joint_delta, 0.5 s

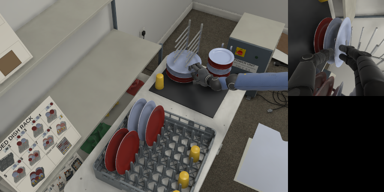R joints 68 62 -94 88 -2 -42 100, 1001 -601 870, 86 -27 -44, 42 -13 90, 15, tips 0 -19 177, 15 18 178, -15 21 178. Torso joints 721. Base. Camera 168 545 2219, 50 -43 -75, -67 -74 -1

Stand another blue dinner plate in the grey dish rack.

R498493502486500507499485t500505499i500489500m500491500 B500500500
